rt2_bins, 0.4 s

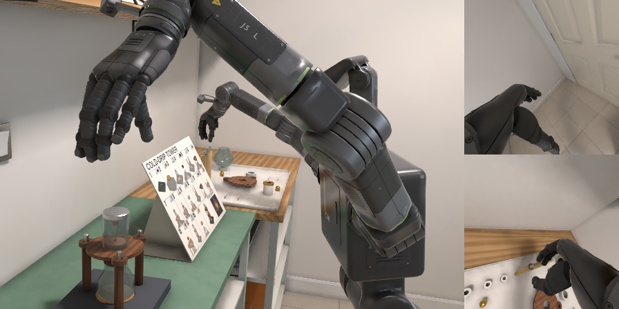R 407 -809 217, 1 -2 -100, 50 -87 2, 30, tips 15 24 125, 24 70 125, 6 70 125, -10 41 66, -22 39 60. L 519 478 469, 0 0 -100, -47 -88 0, 96, tips 15 12 123, 21 -106 124, 4 -106 125, -13 -107 122, -28 -104 102. Base. Camera 410 1068 597, -6 -97 -23, -100 4 6

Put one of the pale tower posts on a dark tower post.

0 133 103 102 128 128 121 175 128 128 128 128 128 128 128 128 128 128 128 128 128 128 128 129 128 128 128 128 128 0 128 128 128 128 128 128 128 128 128 128 128 128 128 128 128 128 128 128
